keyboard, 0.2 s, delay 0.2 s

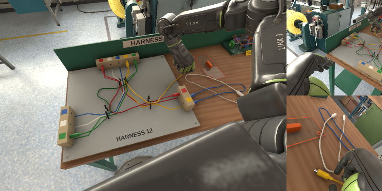R 189 459 450, 6 100 7, 71 1 -70, 10, tips 17 29 106, 17 65 108, 7 43 74, -10 40 66, -21 40 59. L -564 229 96, 60 79 -11, -29 8 -95, 96, tips 15 12 123, 21 -106 124, 4 -106 125, -13 -107 122, -28 -104 102. Base. Head -23 57. Camera 486, 0 84 55, 100 0 0

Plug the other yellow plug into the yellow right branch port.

R> d8 f11 w2 k2 q1 j2
